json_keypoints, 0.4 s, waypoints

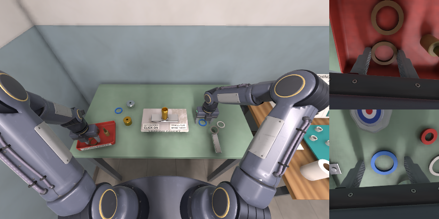R 485 -229 12, 0 0 -100, 0 -100 0, 72. L 362 384 18, 0 0 -100, 19 -98 0, 48. Base. Head 0 52. Camera 48 0 694, 61 0 -79, 0 -100 0
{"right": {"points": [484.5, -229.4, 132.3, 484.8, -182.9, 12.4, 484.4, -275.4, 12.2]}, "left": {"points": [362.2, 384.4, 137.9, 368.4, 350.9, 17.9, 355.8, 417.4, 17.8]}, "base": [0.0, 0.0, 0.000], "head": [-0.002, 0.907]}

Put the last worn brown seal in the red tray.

{"right": {"points": [484.1, -228.9, 133.6, 485.7, -202.4, 13.6, 485.3, -254.8, 13.5]}, "left": {"points": [362.3, 384.4, 137.9, 371.0, 339.2, 18.0, 353.2, 429.1, 17.8]}, "base": [0.4, -0.4, 0.000], "head": [-0.019, 0.895]}
